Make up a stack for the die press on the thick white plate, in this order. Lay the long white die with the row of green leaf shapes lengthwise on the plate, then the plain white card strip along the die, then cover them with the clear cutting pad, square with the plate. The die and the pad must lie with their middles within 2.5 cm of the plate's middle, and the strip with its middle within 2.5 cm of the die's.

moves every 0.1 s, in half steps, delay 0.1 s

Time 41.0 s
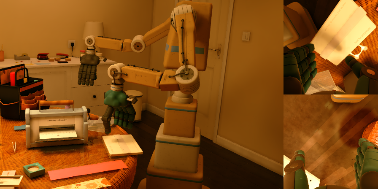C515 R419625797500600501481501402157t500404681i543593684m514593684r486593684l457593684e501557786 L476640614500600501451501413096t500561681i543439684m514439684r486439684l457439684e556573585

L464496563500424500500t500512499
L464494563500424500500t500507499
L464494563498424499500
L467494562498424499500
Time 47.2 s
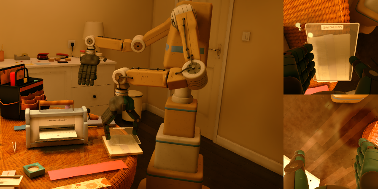C515 R419625797501600501481501402157t500404681i543593684m514593684r486593684l457593684e501557786 L484644602501600500597499522108t500571680i543437683m514437683r486437683l457437683e562566579

L504518469499490502500
L504518491
L504512501t500478501i500508501m500508501r500508501l500508501
L503504502t500489502i500501501m500501501r500501501l500501501
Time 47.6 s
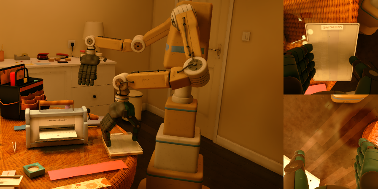C515 R419625797501600501481501402157t500404681i543593684m514593684r486593684l457593684e501557786 L484648596500600501596500529108t500571680i543437683m514437683r486437683l457437683e563562576

L502498501t500501501i500493501m500493501r500493501l500493501
Lt500506500i500491500m500491500r500491500l500491500
Lt500508500i500490500m500490500r500490500l500490500
Lt500509499i500492499m500492499r500492499l500492499
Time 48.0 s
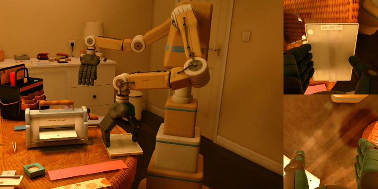C515 R419625797500600501481501402157t500404681i543593684m514593684r486593684l457593684e501557786 L484648596500600500596500529114t500571681i543430684m514430684r486430684l457430684e563563577

Lt500508499i500494499m500494499r500494499l500494499
Lt500507499i500497499
L503490502i500501500m500501500r500501500l500501500
L502476501t500501500i500501500m500501500r500501500l500501500
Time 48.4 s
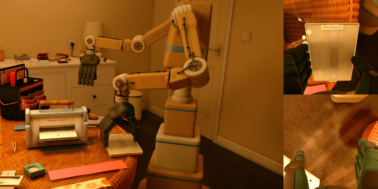C515 R419625797500600501481501402157t500404681i543593684m514593684r486593684l457593684e501557786 L484649596500600500596500529128t500578680i543424683m514424683r486424683l457424683e563563577

L502456501t500495501i500503501m500503501r500503501l500503501
L503438502t500491502i500503501m500503501r500503501l500503501
L507422507t500498500i500501500m500501500r500501500l500501500
L514408515t500496501i500502500m500502500r500502500l500502500
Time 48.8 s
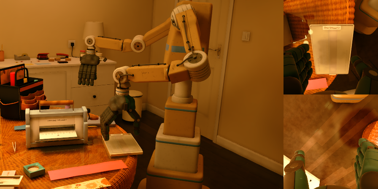C515 R419625797501600501481501402157t500404681i543593684m514593684r486593684l457593684e501557786 L484638597500600500596501529123t500575681i543427684m514427684r486427684l457427684e562556571

L518410520t500502500i500500499m500500499r500500499l500500499
L520422521
L516438519t500502499i500499500m500499500r500499500l500499500
L511456512
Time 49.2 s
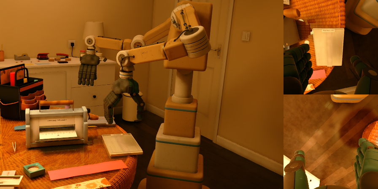C515 R419625797501600501481501402157t500404681i543593684m514593684r486593684l457593684e501557786 L487621601499600499596501528123t500576681i543427683m514427683r486427683l457427683e556530560

L508474506
L506486502
hold
hold
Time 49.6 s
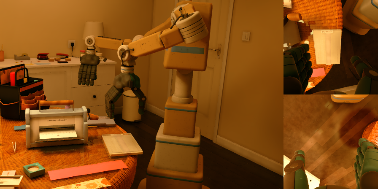C515 R419625797501600501481501402157t500404681i543593684m514593684r486593684l457593684e501557786 L488616602500600500596500528124t500576680i543426684m514426684r486426684l457426684e551517558

hold
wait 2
L504494498
hold
hold
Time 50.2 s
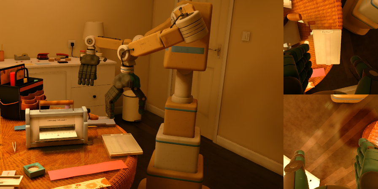C515 R419625797501600501481501402157t500404681i543593684m514593684r486593684l457593684e501557786 L488616602500600500596500528124t500577680i543426684m514426684r486426684l457426684e551517558

hold
hold
hold
hold
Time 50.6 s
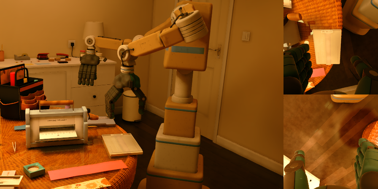C515 R419625797500600501481501402157t500404681i543593684m514593684r486593684l457593684e501557786 L488616602500600500596500528124t500577680i543426684m514426684r486426684l457426684e551516558

hold
hold
hold
hold
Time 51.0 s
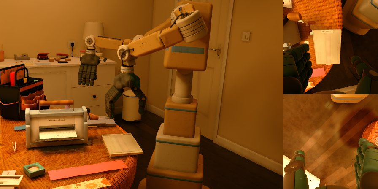C515 R419625797500600501481501402157t500404681i543593684m514593684r486593684l457593684e501557786 L488616602500600500596500528124t500577680i543426684m514426684r486426684l457426684e551516558

done
